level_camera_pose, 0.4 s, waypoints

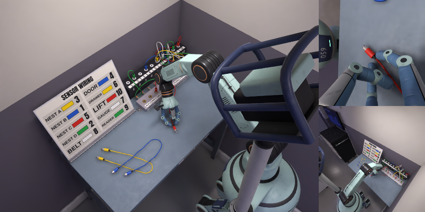R 78 1216 790, 21 76 -62, -24 65 72, 26, tips 0 28 102, 15 9 147, -15 9 146. Base. Camera 1240, 0 80 60, 100 0 0
R520804448521576438476565572026t500500500i500500500m500500500 B500500500

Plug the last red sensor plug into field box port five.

R520807447520576438477565573026 B501500500
